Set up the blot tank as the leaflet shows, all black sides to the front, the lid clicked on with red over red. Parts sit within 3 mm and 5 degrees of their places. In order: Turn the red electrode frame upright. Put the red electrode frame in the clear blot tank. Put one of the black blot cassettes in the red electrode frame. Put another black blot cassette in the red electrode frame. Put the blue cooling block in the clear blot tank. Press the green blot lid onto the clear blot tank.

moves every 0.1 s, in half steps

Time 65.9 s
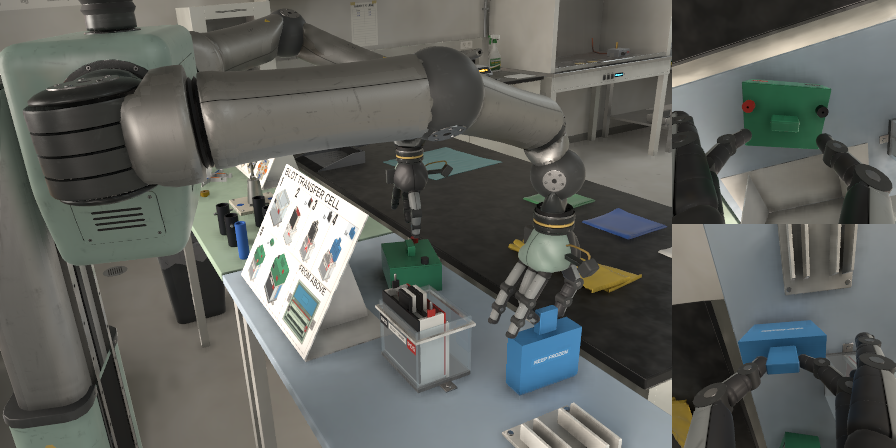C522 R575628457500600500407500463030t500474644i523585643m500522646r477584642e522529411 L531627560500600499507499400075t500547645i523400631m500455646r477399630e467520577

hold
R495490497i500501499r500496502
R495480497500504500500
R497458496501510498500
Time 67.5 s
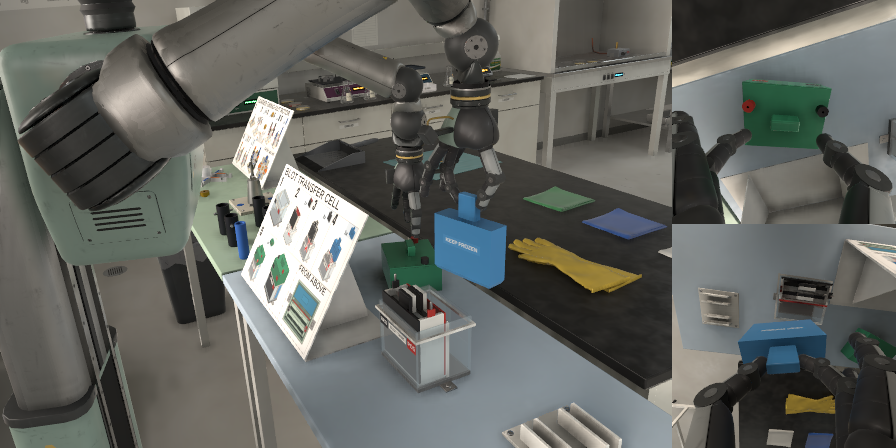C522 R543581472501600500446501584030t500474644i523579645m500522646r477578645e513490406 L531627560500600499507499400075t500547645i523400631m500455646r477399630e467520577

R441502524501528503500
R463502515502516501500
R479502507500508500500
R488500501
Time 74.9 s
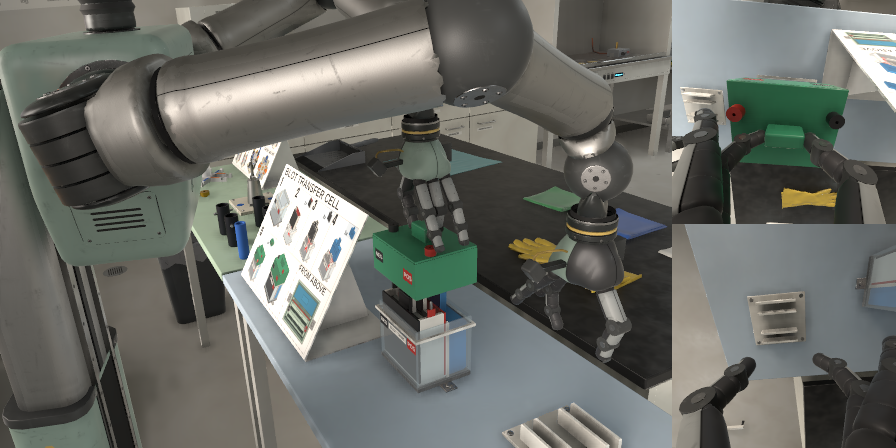C522 R573615421500600501460499592065t500458645i523602629m500541646r477603629e522513375 L527593476501600500459500591039t500529645i523416643m500473646r477418644e494496537

R496500503
hold
R496498500
Lt500487497m500521493r500501500
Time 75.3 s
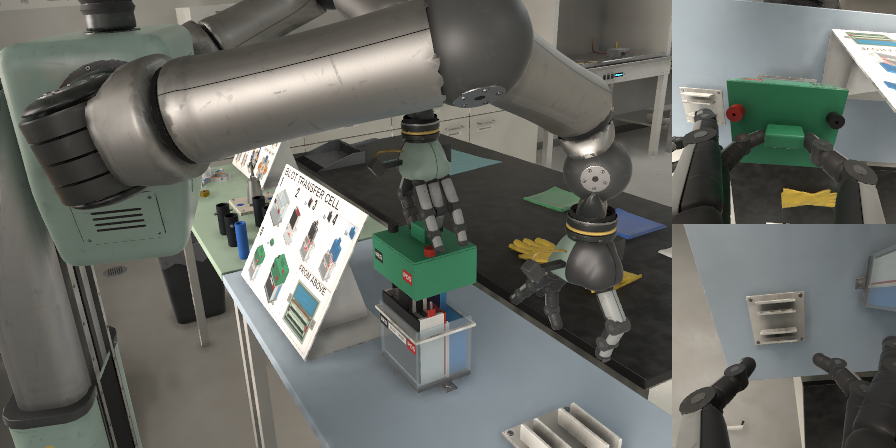C522 R573615421500600501460499592065t500458645i523602629m500541646r477603629e522513375 L527594476501600500459500591039t500529645i523416643m500473646r477420645e494496538

L496502498t500480494m500531487
L496508498t500477493m500534485
L496514500t500476492m500535484r500501500
L496516500
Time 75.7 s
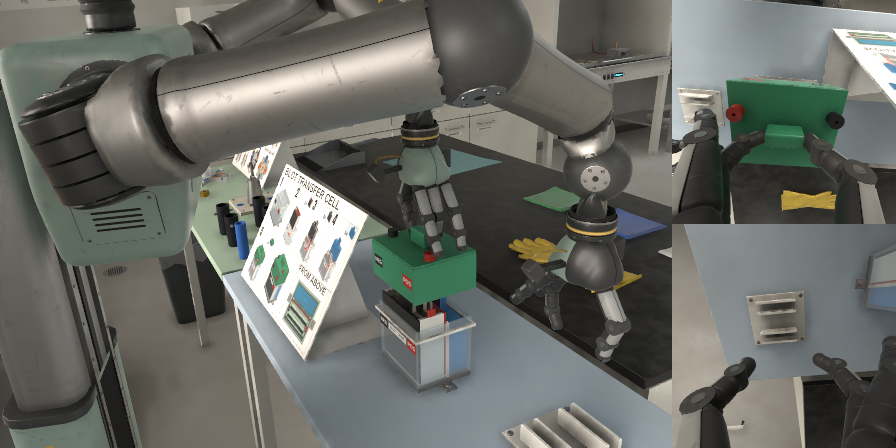C522 R573615421500600501460499592065t500458645i523602629m500541646r477603629e522513375 L526596476501600500459500591038t500529645i523416643m500474646r477422645e494497537

L496522500
L497526501
L498530499
L498534499500500500500
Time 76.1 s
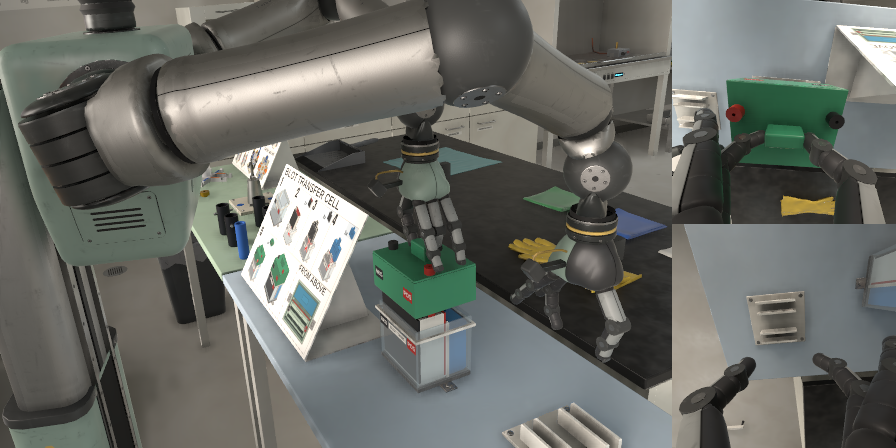C522 R573615421500600501460499592065t500458645i523602629m500541646r477603629e522513375 L526603476501600500459500591038t500529645i523416643m500474646r477422645e496501537

L496532500
L497528501
L497520501
L497518501
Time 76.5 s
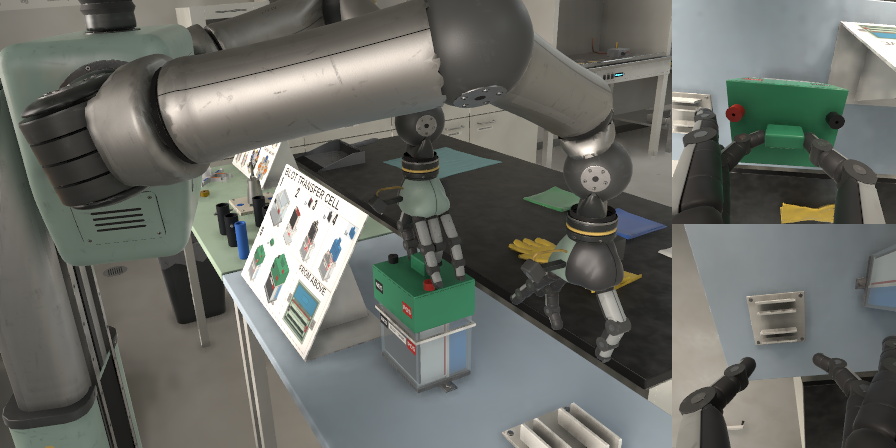C522 R573615421500600501460499592065t500458645i523602629m500541646r477603629e522513375 L526609476500600500459500591038t500529645i523416643m500474646r477422645e498505536

L497514501
L498514499
L500514500
L499514502
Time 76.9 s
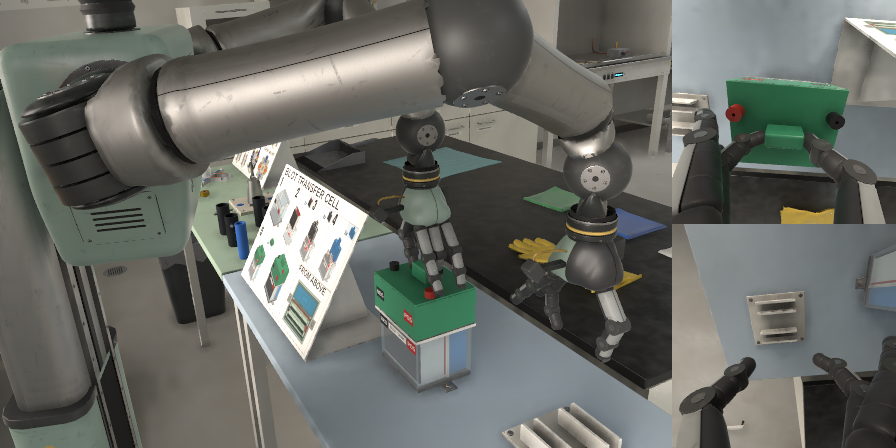C522 R573615421500600501460499592065t500458645i523602629m500541646r477603629e522513375 L527612476500600500459500591038t500529644i523416643m500474646r477422645e499508536

L496512503e504504493
L496518503
L496520503
hold
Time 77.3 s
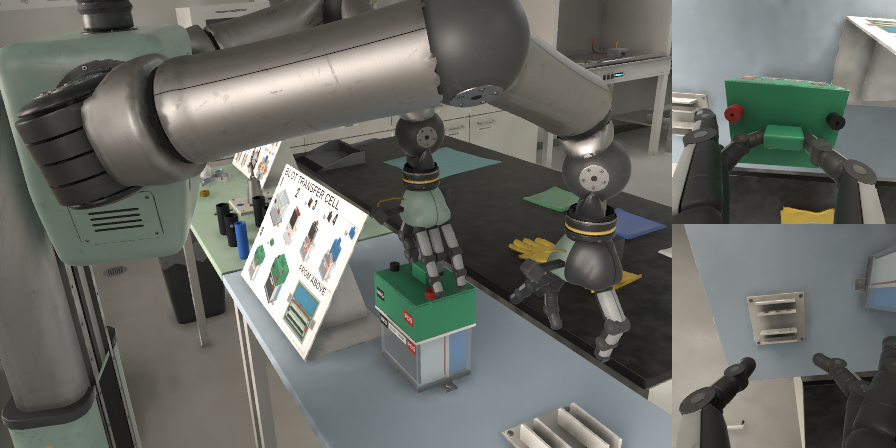C522 R573615421500600501460499592065t500458645i523602629m500541646r477603629e522513375 L527613476501600500459500591037t500528644i523416643m500473646r477422645e499507536

hold
L496508500
L496500500
L496494500
L496490500
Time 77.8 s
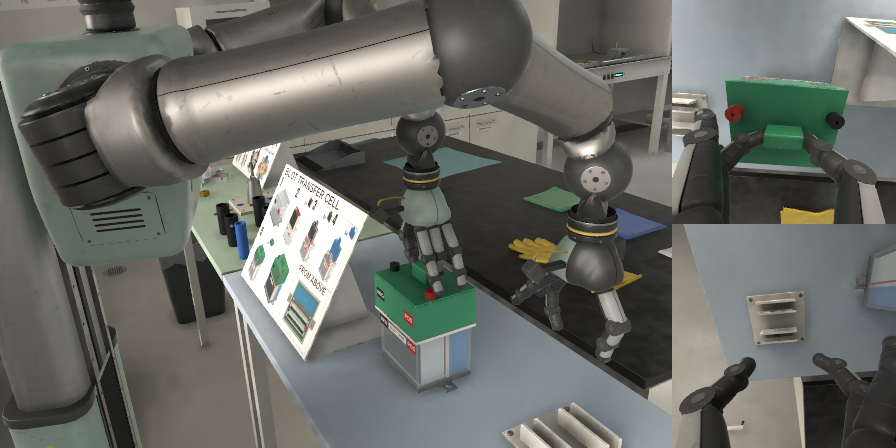C522 R573616421500600501460499592065t500458645i523602629m500541646r477603629e522513375 L527613476500600500459500591038t500528644i523416643m500473646r477422645e499507536

hold
hold
L496496500t500482495i500496498m500527491
L496500500t500494499i500499499m500510498
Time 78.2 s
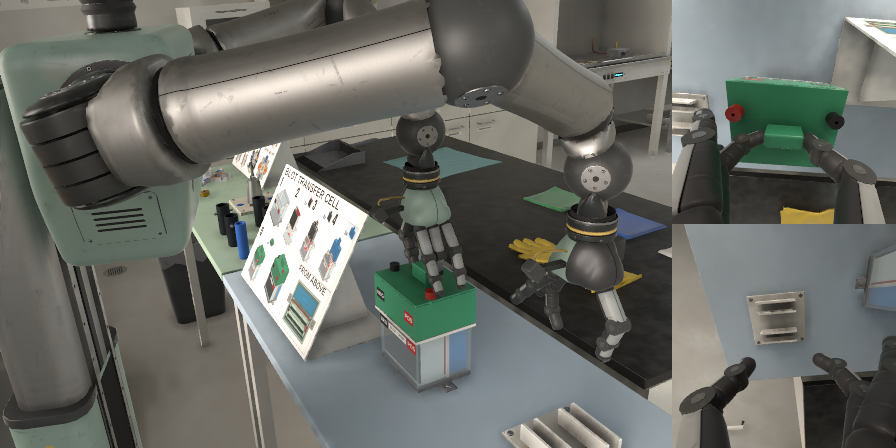C522 R573615421500600501460499592065t500458645i523602629m500541646r477603629e522513375 L526612476500600500459500591038t500528644i523415643m500473646r477422645e499507536

Lt500501500i500501500m500500501
L496498500i500501501m500499500
L497498501t500501500
L497494501t500501500m500500499
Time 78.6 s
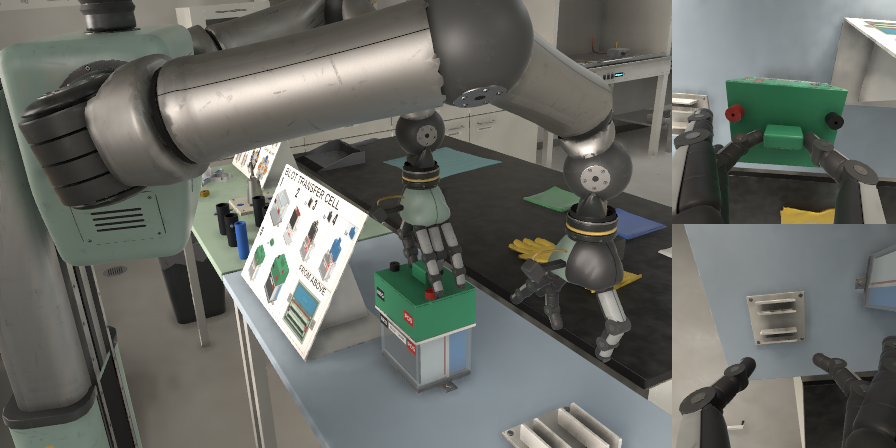C522 R573615421500600501460499592065t500458645i523602629m500541646r477603629e522513375 L526612476500600500459500591043t500530645i523415643m500470647r477422645e499507536

L497486501t500503500i500498499m500498500r500495498
L497476501t500508500i500492495m500494500r500489494
L496460507t500510500i500488491m500490500r500484491
L496442513t500512500i500491494m500489500r500484490
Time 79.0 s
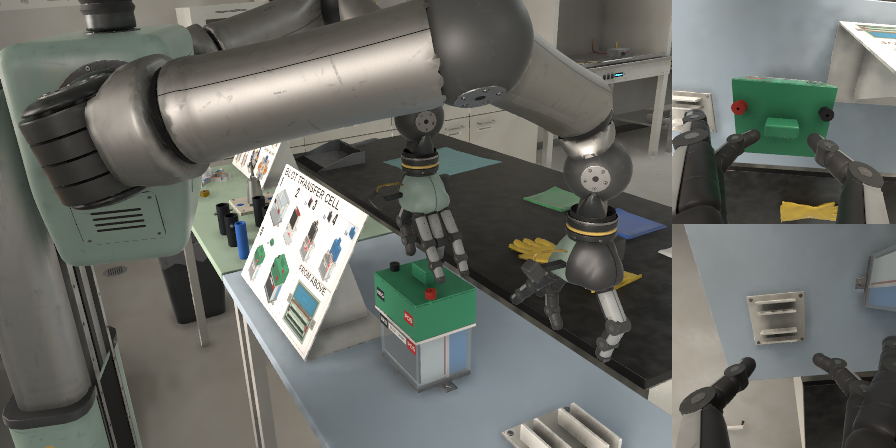C522 R573615421500600501460499592065t500458645i523602629m500541646r477603629e522513375 L526607476500600500459500591053t500536645i523410639m500465647r477412640e497504537

L495428529t500512500i500489491m500488500r500487491e470456523
L490420547t500511500m500491500r500492493
L489426562m500494500r500495496
L488440570t500504500i500496497r500497497e452460543
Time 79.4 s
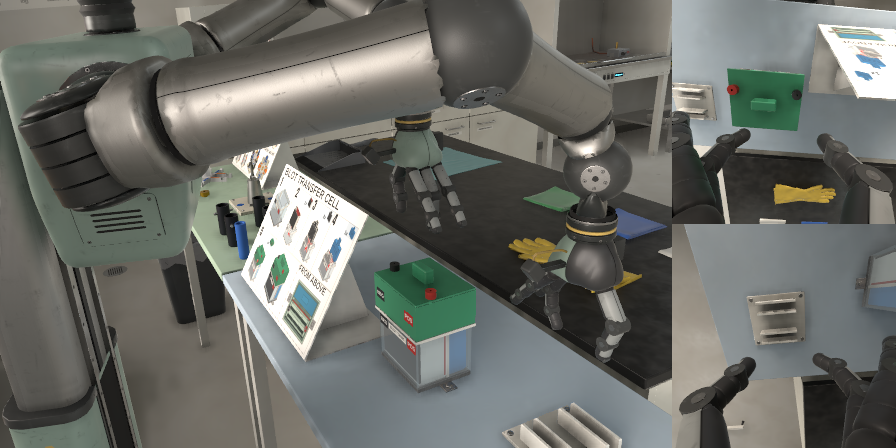C522 R573615421500600501460499592065t500458645i523602629m500541646r477603629e522513375 L525590488501600500459500591078t500548645i523399631m500453647r477398630e488495546

L488458568e452458534
L490474560502500501500e462476530
L491486545r500496497e477494524
L495494529i500499499r500496496e487500516
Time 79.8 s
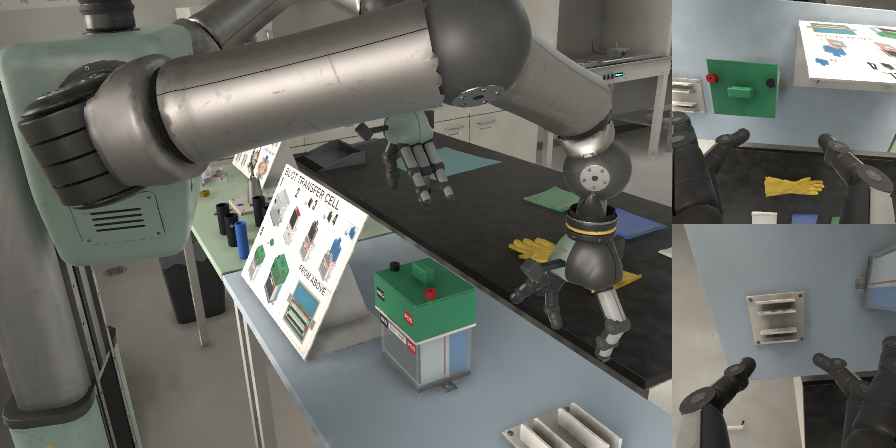C522 R573615421500600501460499592065t500458645i523602629m500541646r477603629e522513375 L523585499500600500459500591079t500549645i523399631m500453647r477400632e479489554

L496498512
L496498503i500498498r500496497
hold
hold
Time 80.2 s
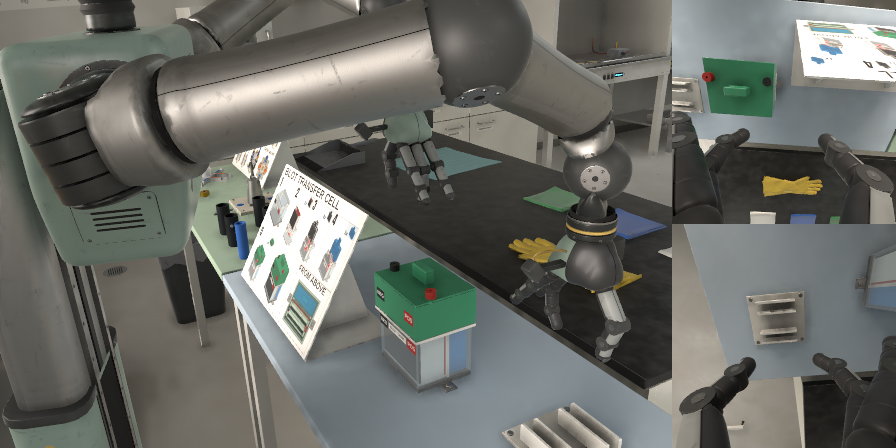C522 R573615421500600501460499592065t500458645i523602629m500541646r477603629e522513375 L523585500500600501459499591079t500549645i523399631m500453647r477398629e478489555

Lr500499499
hold
hold
hold
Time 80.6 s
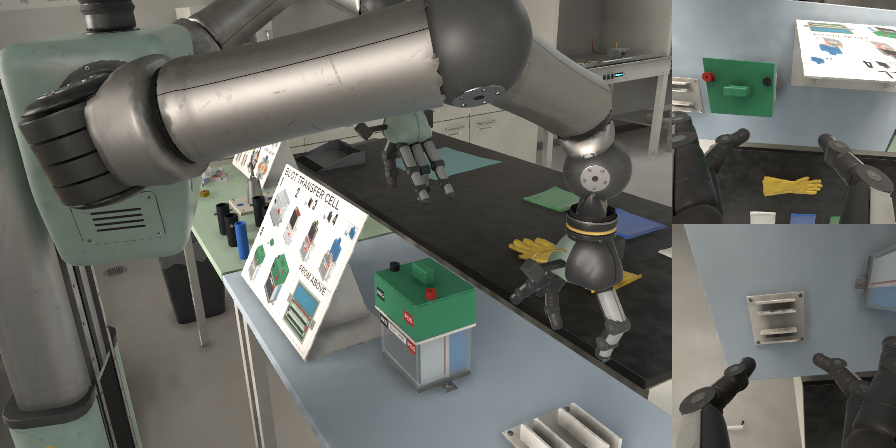C522 R573615421500600501460499592065t500458645i523602629m500541646r477603629e522513375 L523585500500600501459499591079t500549645i523399631m500453647r477397629e478489555

R498498499
hold
hold
hold
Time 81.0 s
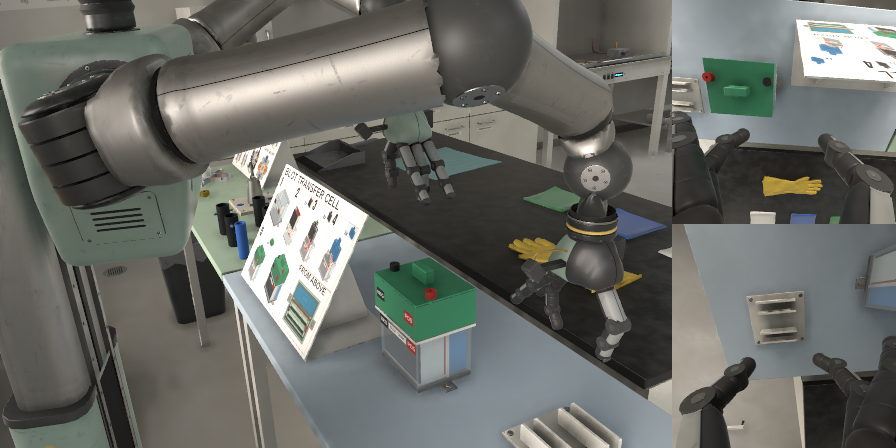C522 R573615421500600501460499592065t500458645i523602629m500541646r477603629e522513375 L523585500500600501459499591079t500549645i523399631m500453647r477397629e478489555

done
